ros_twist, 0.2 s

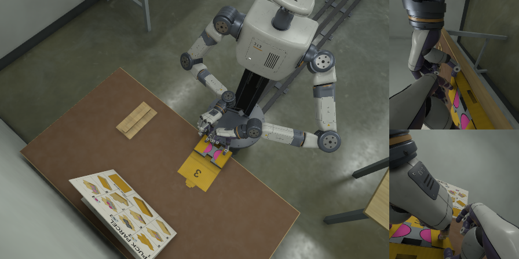R 488 -89 52, 77 2 -63, 59 -38 71, 38, tips 16 11 113, 15 83 115, 6 43 74, -10 40 66, -22 39 60. L 507 -20 39, 69 -12 -71, 16 99 0, 65, tips 16 10 122, 15 -97 125, 6 -44 74, -10 -40 66, -22 -39 60. Base. Camera 1004 29 1360, -37 -12 -92, -46 88 7

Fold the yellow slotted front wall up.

right_twist: {linear: {x: 0.106, y: -0.023, z: -0.003}, angular: {x: 0.00, y: 0.00, z: 0.28}}
right_gripper: {position: 0.035}
right_thumb: {thumb_x: 0.000, thumb_y: 0.000, thumb_z: 0.000}
right_index: {index_x: 0.000, index_y: 0.000, index_z: 0.000}
right_middle: {middle_x: 0.000, middle_y: 0.000, middle_z: 0.000}
right_ring: {ring_x: 0.000, ring_y: 0.000, ring_z: 0.000}
right_little: {little_x: 0.000, little_y: 0.000, little_z: 0.000}
left_twist: {linear: {x: 0.084, y: -0.021, z: 0.001}, angular: {x: 0.01, y: 0.00, z: 0.26}}
left_gripper: {position: 0.061}
left_thumb: {thumb_x: 0.000, thumb_y: 0.000, thumb_z: 0.000}
left_index: {index_x: 0.000, index_y: 0.000, index_z: 0.000}
left_middle: {middle_x: 0.000, middle_y: 0.000, middle_z: 0.000}
left_ring: {ring_x: 0.000, ring_y: 0.000, ring_z: 0.000}
left_little: {little_x: 0.000, little_y: 0.000, little_z: 0.000}
cmd_vel: {linear: {x: 0.000, y: 0.000}, angular: {z: 0.00}}
